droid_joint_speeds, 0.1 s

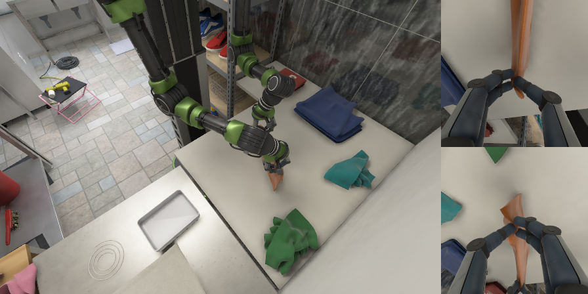R joints -17 10 89 38 -61 130, 569 15 1002, 11 19 -98, -48 -85 -22, 0, tips 0 -7 144, 12 7 146, -12 8 146. L joints -16 -5 112 29 -111 85, 401 112 1002, 11 19 -98, -48 -85 -22, 0, tips 0 6 144, 12 -9 147, -12 -8 146. Torso joints 809. Base. Camera 765 -378 1710, -47 32 -82, 59 81 -2

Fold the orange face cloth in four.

[0.15, -0.31, 0.07, 0.36, 0.52, -0.16, 1.00, 0.000, 0.000, 0.000, 0.000, 0.000, 0.000, 0.000, 0.000, 0.000, -0.21, -0.07, -0.08, -0.41, 0.15, -0.36, 1.00, 0.000, 0.000, 0.000, 0.000, 0.000, 0.000, 0.000, 0.000, 0.000, 0.000, 0.000, 0.000, 0.00]
